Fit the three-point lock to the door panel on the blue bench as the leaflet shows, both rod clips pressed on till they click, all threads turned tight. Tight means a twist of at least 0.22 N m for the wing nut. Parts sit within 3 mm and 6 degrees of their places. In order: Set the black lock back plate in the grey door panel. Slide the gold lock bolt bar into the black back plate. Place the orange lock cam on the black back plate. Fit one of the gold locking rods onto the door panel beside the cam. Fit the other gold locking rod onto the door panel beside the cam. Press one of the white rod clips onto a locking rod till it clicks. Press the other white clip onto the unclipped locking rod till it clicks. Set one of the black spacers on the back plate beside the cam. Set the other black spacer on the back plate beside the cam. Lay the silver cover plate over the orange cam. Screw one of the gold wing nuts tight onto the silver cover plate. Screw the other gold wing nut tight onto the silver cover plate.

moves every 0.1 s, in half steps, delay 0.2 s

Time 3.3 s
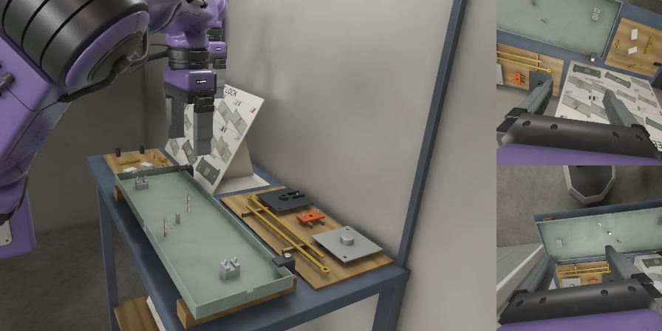C521 R477555417500600500445500583094e467501333 L476551510500600500444500583094e395497485

hold
R500496500 L500496500
R500484500e500484500 L500484500e500484500
R500466500e500466500 L500466500e500466500
R500448500e500450500 L500448500e500450500
R498434501e498442501 L498434501e500444500
R498432501e498440501 L497432499e500442500
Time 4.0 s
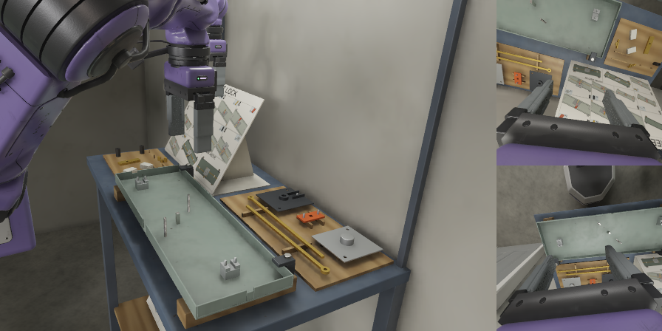C521 R477553417500600500445500583094e467500333 L476549510500600500444500583094e395495485

R500436500e498440501 L500436500e500442500
R500440500e500440500 L500440500e500442500
R500442500e500442500 L500442500e500442500
R500444500e500442500 L500444500e500442500
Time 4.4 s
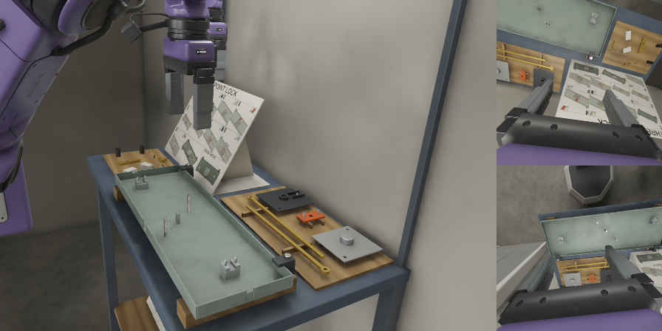C521 R477543417500600500445500583094e467490333 L475539510500600500444500583094e395486485

R500444500e500442500 L500442500e500442500
R500446500e500442500 L500446500e500442500
R500454500e504446499 L500456500e500442500
L500472500
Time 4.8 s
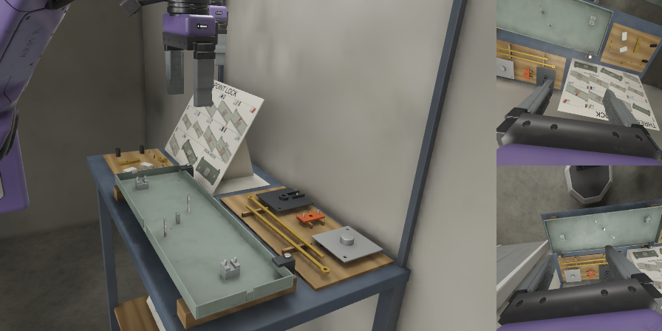C521 R477534417500600500445500583094e467481333 L476530510500600500444500583094e395477485

R500486500
hold
hold
hold
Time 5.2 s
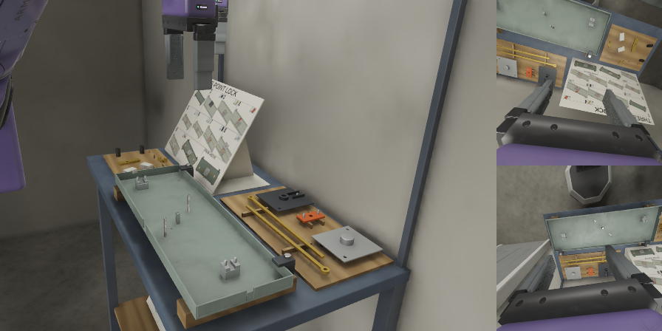C521 R477528417500600500445500583094e467474333 L476524510500600500444500583094e396470485

hold
B503500498
B514500491
B528500482
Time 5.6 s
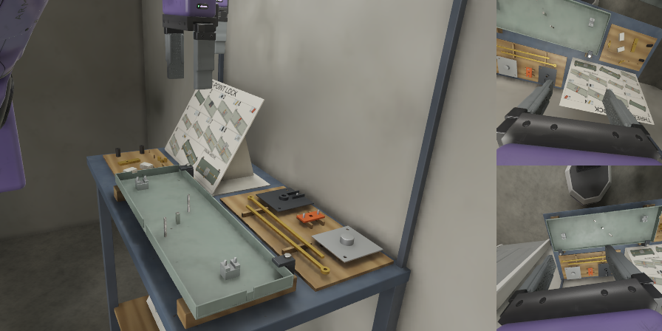C521 R477528417500600500445500583094e467474333 L476524510500600500444500583094e396470485

B537499476
R515506506 L516508505 B534499477
B521500486
L492494494
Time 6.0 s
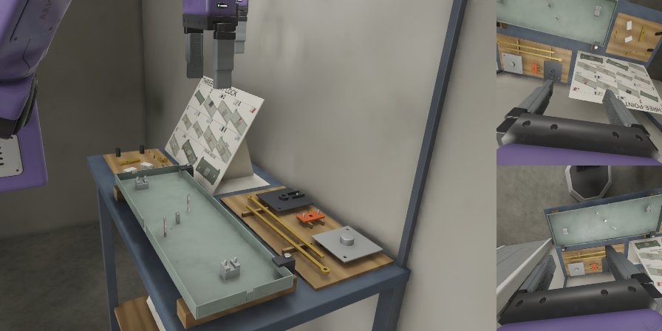C521 R488528418500600500449500586094e473474334 L492524511500600500449500586094e408470489

hold
hold
hold
hold
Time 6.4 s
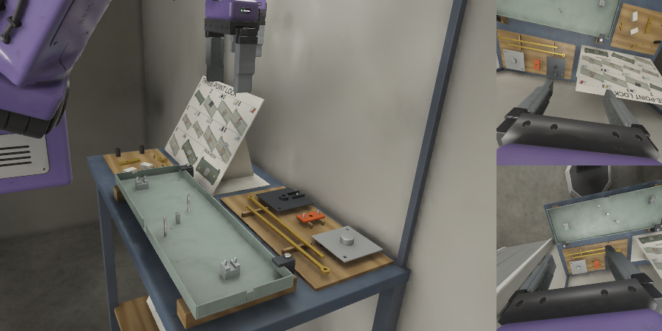C521 R491529418500600500451500587094e475474334 L497524511500600500450500587094e414469491

hold
hold
hold
hold
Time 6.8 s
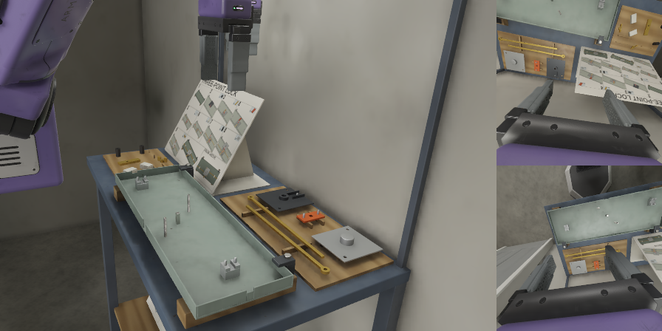C521 R492529418500600500451500587094e475474335 L497524511500600500450500587094e414470491

hold
hold
hold
hold
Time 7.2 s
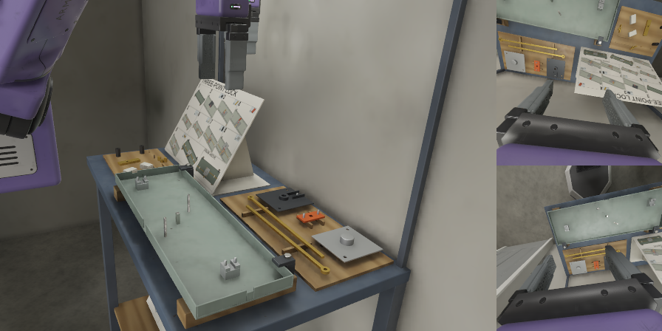C521 R490528417500600500450500587094e475474335 L495523510500600500450500587094e414470491

R507502514500510500500e512504511 L488502508500490500500
R512504530502524499500e524506526 L469502515500476500500
R528520558503550497500e535504552 L443514532500450500500
R544542586505576496480e538502576 L421532548500426500478
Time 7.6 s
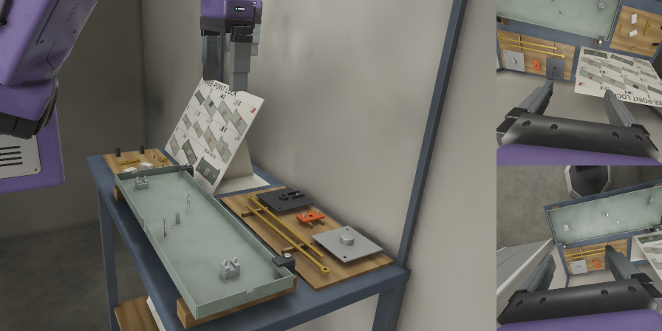C521 R491529418500600500453500588094e476474335 L495524511500600500448500586094e414469491

R555574606508596497500e542506593 L408558559500406500500
R557598612510610499466 L399578564500394500465
R556618608512616498500 L401596561500386500500
R554628602513620500480 L405608556500384500479
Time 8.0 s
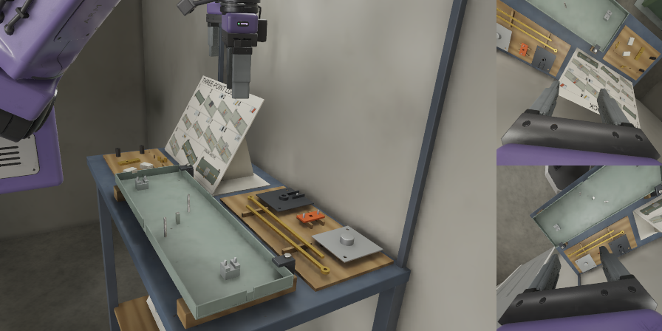C521 R498536431502600502491498600059e481475346 L484530518500600500419500559057e406464491

R552636596515622499500 L410616552500382500500
R552638596515622501500 L412620551500382500500
R550640597516620503500 L414622552500382500500
R551640599516620503500 L414622552500382500500
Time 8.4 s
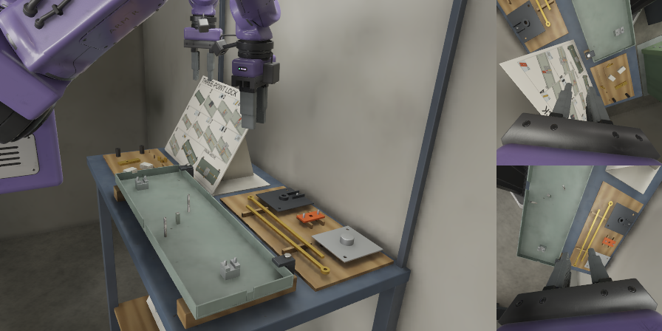C521 R506555447504600506553493585034e489480362 L469547527500600500400500500029e402461488

R550640597518620504500 L414622552501382502500
R550640597518622504500 L414622551501384502500
R553636600519620506500e505594608 L414622551501384502500
R555628606520620508500 L414622551501384502500
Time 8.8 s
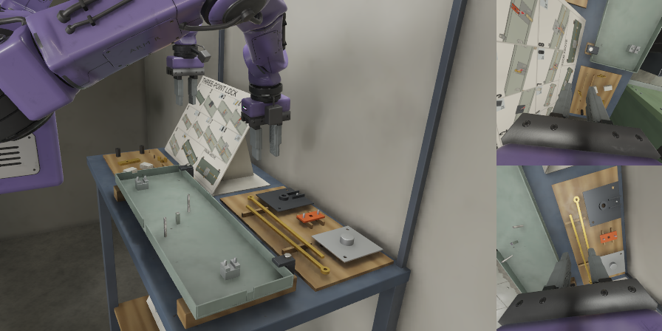C521 R514577463507599509593490535034e494490379 L456566535500600499421500439029e406462487

R559608611520614508500 L412622553503382501500
R559586611520606508500 L411620554503382501500
R549556595516586505500 L405614556503382501500
R537530570514562504500 L402604559502384499500
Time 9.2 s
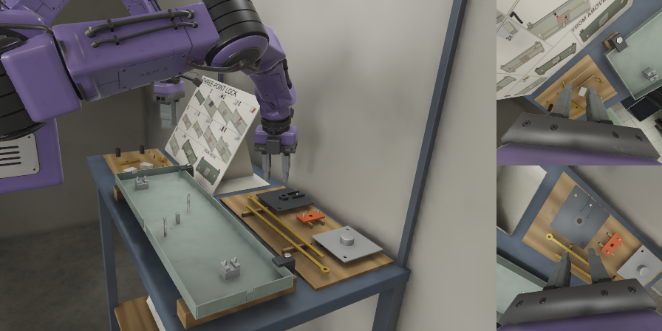C521 R523596479510599513596495472034e494507396 L442586543500600499473499404029e413469492

R521512543509538501500 L396586561500388500500
L395566559501396502500
L413542549501418502500
L436522537503440501500
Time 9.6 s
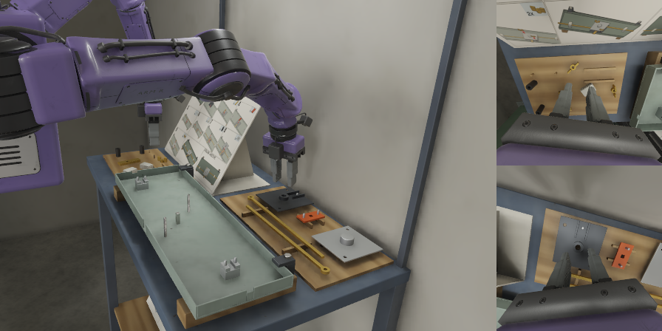C521 R529602490512598516581500441034e488520409 L427602552500600499535499406029e416478503

L463508523
L480502511502484499500
L493500504500494500500
hold
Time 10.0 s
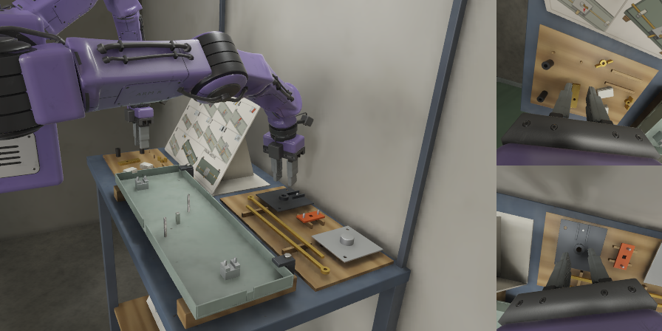C521 R529602491512598516580500440034e487521410 L417606558500600500563500422029e415482510

L500500500
hold
hold
hold
R499510498
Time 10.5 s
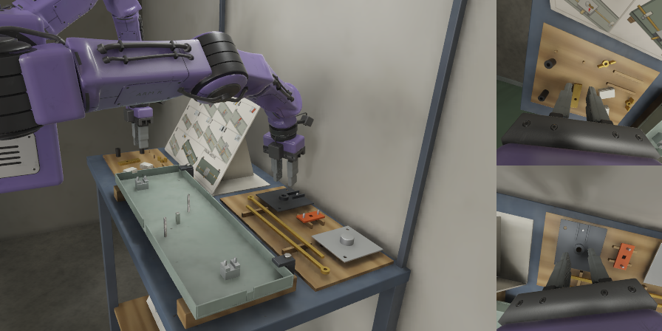C521 R529602491512598516580500440034e488521410 L416606558500600499564500423029e415482511

R497524499
R496544499
R494560502502500499500
R496560501
R496550501
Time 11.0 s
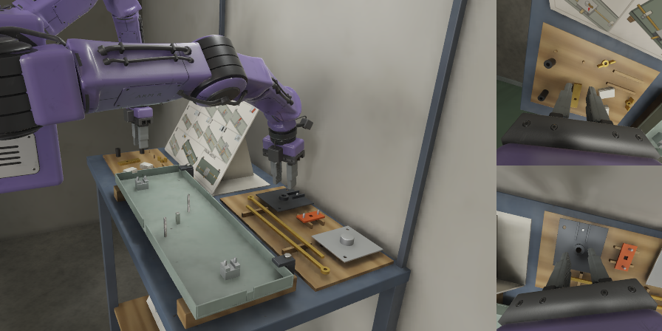C521 R529605490512598516580500440034e487523410 L416606558500600499564500423029e415482511

R497530499
hold
hold
R502502499500500500466
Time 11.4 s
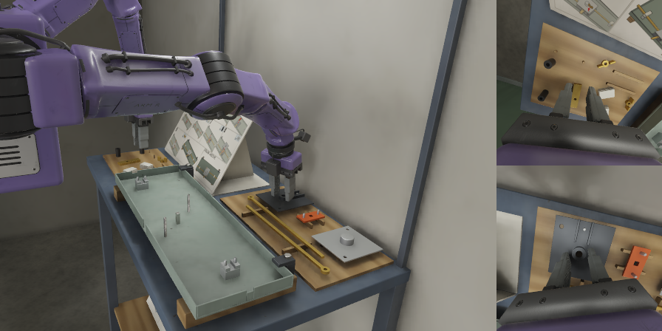C521 R528613491512598517580500440034e486529411 L416606558500600499564500423029e415482511

hold
hold
hold
hold
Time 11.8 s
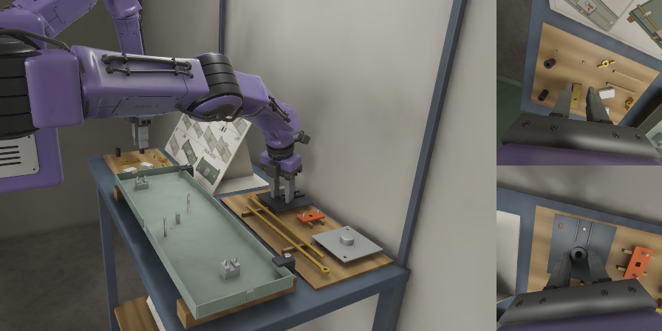C521 R528614490513598517580500440034e486529411 L416606558500600499564500423029e415482511

hold
R500496500
R500482500
R499460498500498500500
R497424497500494500500
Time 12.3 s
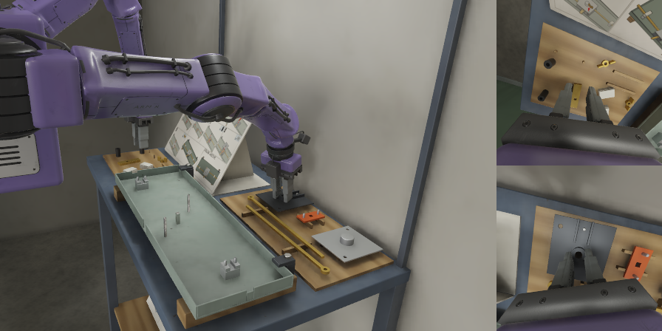C521 R528614491512598517580500440024e486529412 L416606558500600499564500423029e415482511

R487396494497486499500
R474386486492466496500
R456398475488442496500
R440430466482420496500
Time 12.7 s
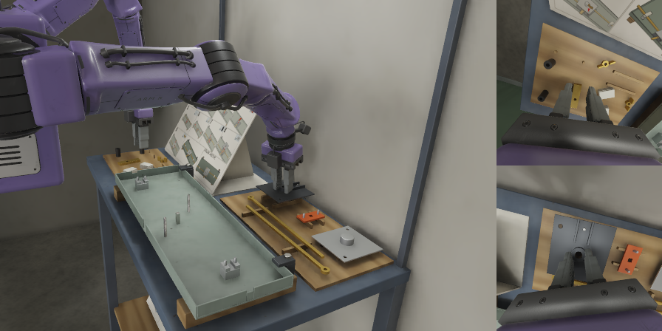C521 R528607490512598517581500441024e488522409 L417606558500600499564500423029e415482511

R427460459480402496500e508436468
R419482454480394496500
R416492453480388498500
R414496451481386500500
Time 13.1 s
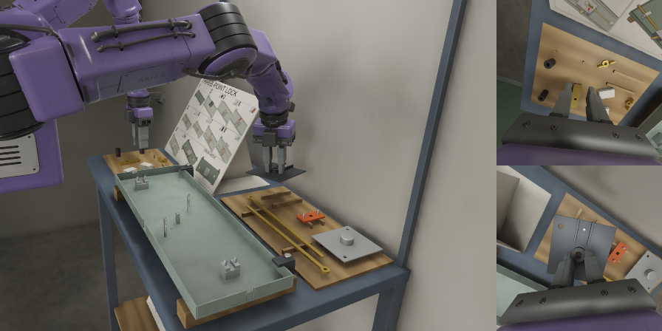C521 R520593486509599513597494476024e491510404 L416606558500600499564500423029e415482511

R416498451482386502500
R414498451482386504500
R416498451485386505500
R414498451488384508500
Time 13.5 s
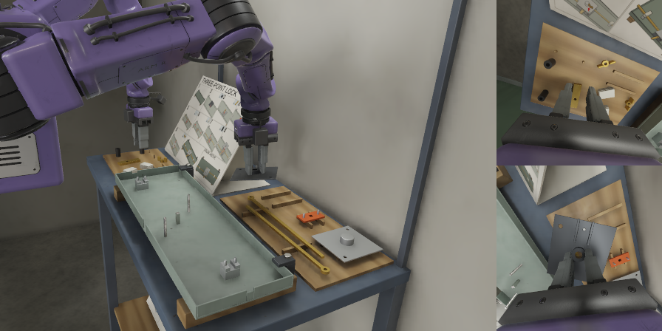C521 R507592479504600507593494536024e492503399 L416606558500600499564500423029e415482511

R416498451489384510500e501478483
R414498451489384512500
R414498451489384512500
R414498451493386515500
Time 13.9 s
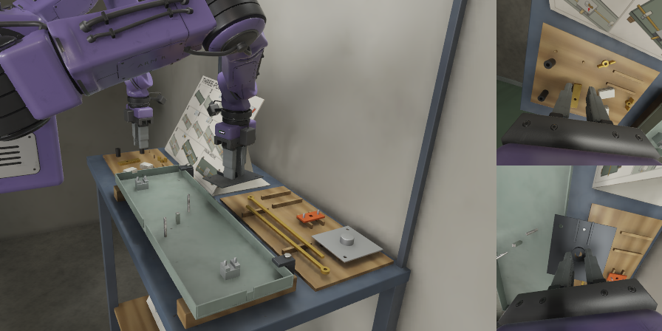C521 R494592471499600500555500584024e492500395 L416606558500600499564500423029e415482511

R416498451493386517500
R416498451496386518500
R416500453496386520500
R419506454499392522500
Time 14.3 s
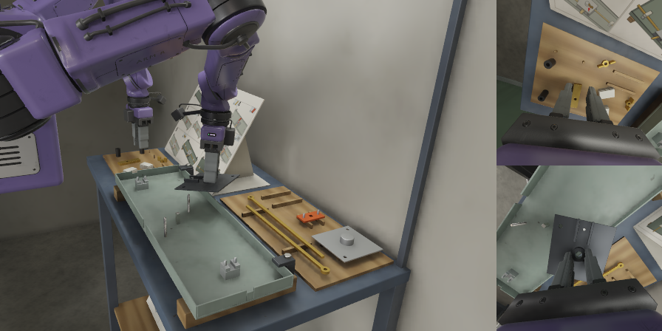C521 R481592463494600493496507600024e493498393 L416606558500600499564500423029e415482511

R424514458499400522500
R440522466500420519500
R458524476499442515500
R476518485e499506509
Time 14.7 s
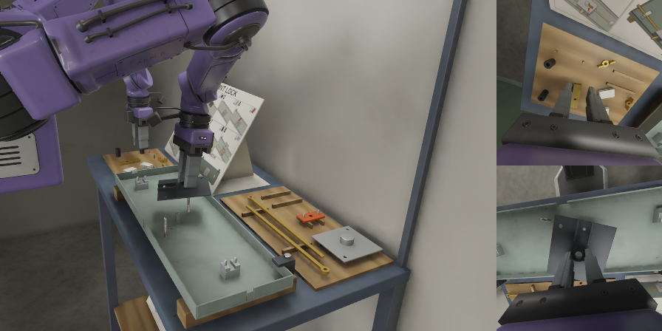C521 R468593456490599487440504580024e493498392 L416606558500600499564500423029e415482511

R489508493499484504500
R495502498
hold
hold
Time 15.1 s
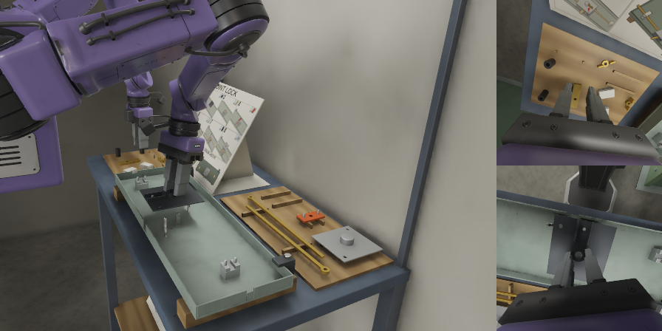C521 R463596453487598484422500562024e493500393 L417606558500600499564500423029e415482511

hold
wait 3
R506500487
R515502476
R523504467
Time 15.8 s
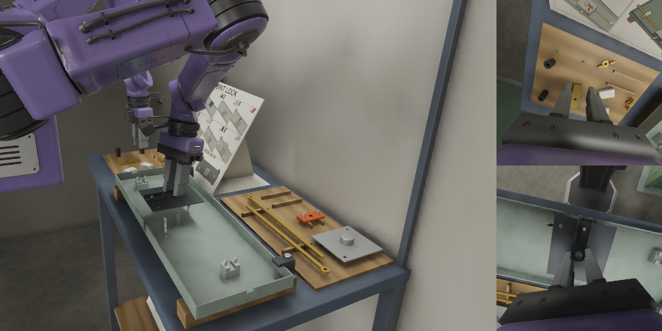C521 R463596453487598484421500561024e493500393 L416606558500600499564500423029e415482511

R524504466
R519502475
hold
hold
